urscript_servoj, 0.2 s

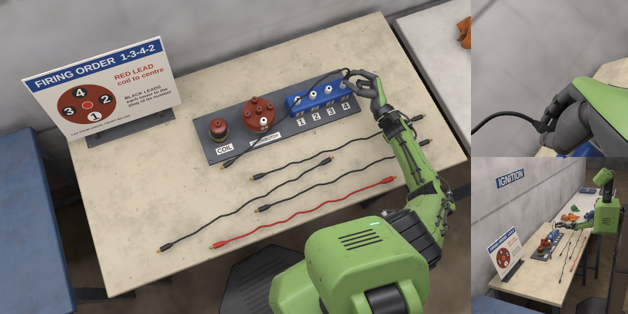R joints -1 41 57 35 127, 533 -473 112, 79 61 -4, 62 -79 7, 10, tips 14 35 124, 23 60 125, 6 60 125, -10 43 56. Torso joints 849. Base. Camera 140 136 1242, 28 -15 -95, -47 -88 0
servoj([-0.0137, 0.7192, 0.9941, 0.6041, 2.2131])
rq_move(229)
set_thumb([0.014, 0.035, 0.124])
set_index([0.023, 0.060, 0.125])
set_middle([0.006, 0.060, 0.125])
set_ring([-0.010, 0.043, 0.056])
set_torso([0.849])
set_base([0.000, 0.000, 0.0000])

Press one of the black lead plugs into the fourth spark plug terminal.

servoj([-0.0068, 0.7131, 0.9776, 0.6126, 2.2081])
rq_move(255)
set_thumb([0.018, 0.061, 0.113])
set_index([0.021, 0.046, 0.120])
set_middle([0.005, 0.047, 0.118])
set_base([0.000, 0.000, -0.0001])
